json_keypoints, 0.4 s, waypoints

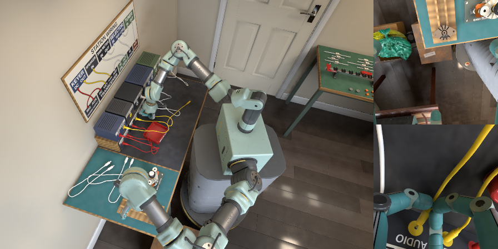R 486 -350 22, 19 -8 -98, 39 92 0, 2, tips 0 -13 133, 2 2 133, -9 6 132. L 458 281 310, 0 0 -100, 0 -100 0, 142, tips 0 82 147, 71 -41 147, -71 -41 147. Base. Camera 352 508 1190, -8 -55 -83, -100 6 5
{"right": {"points": [463.2, -340.7, 139.2, 481.8, -360.2, 21.7, 490.5, -339.8, 21.8], "thumb": [0.0, -13.1, 133.3], "index": [1.9, 2.5, 133.4], "middle": [-9.5, 5.6, 132.0]}, "left": {"points": [458.0, 281.4, 430.3, 457.8, 200.2, 310.4, 457.6, 362.3, 310.2], "thumb": [0.0, 82.0, 146.6], "index": [71.1, -41.0, 146.5], "middle": [-71.1, -41.0, 146.5]}, "base": [0.0, 0.0, 0.000]}

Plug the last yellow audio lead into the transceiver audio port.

{"right": {"points": [472.3, -342.4, 134.5, 491.5, -360.9, 17.0, 499.3, -342.5, 17.1], "thumb": [0.0, -8.0, 130.2], "index": [-4.1, -2.5, 128.3], "middle": [-5.3, 3.3, 128.9]}, "left": {"points": [458.3, 281.7, 430.0, 458.2, 200.5, 310.1, 458.0, 362.6, 309.9]}, "base": [0.1, 0.0, 0.000]}
